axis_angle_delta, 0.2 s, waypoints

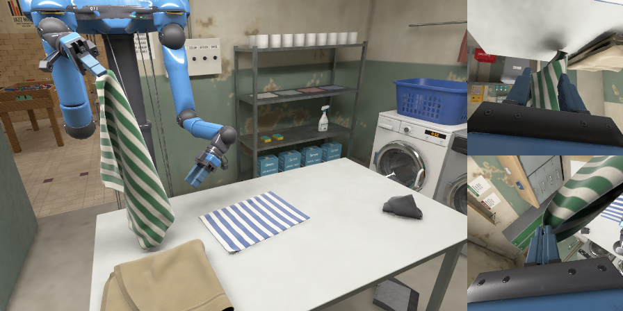R 561 -80 1408, 74 47 -48, -60 12 -79, 2. L 501 145 998, 22 -75 -62, 98 18 12, 45. Base. Camera 1386 -47 1476, -85 35 -39, 39 92 -3

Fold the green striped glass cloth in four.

right position: 0.5 0.0 0.5; rotation: 0.83 0.55 0.12 12.2; gripper: 0.0
left position: -0.2 0.1 -0.1; rotation: -0.98 0.05 0.20 4.9; gripper: 4.4
base: 0.0 0.0 0.0
